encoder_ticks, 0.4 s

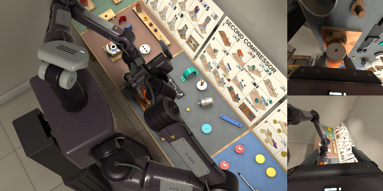R joints 90 45 -37 139 -68 13 -84, 324 36 564, 26 84 -48, 90 -3 43, 110. L joints 51 66 -87 119 -43 -3 39, 339 118 82, 1 -56 -83, 100 1 0, 52. Torso joints 831. Base. Camera 99 -461 1516, 14 37 -92, 87 -49 -7
3077,2563,1632,3625,1274,2192,1095,110,2632,2802,1060,3397,1561,2013,2496,52,831,0,0,2048

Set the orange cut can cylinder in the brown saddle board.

3076,2563,1632,3625,1274,2192,1095,110,2622,2785,1054,3374,1566,2005,2486,42,831,0,0,2048
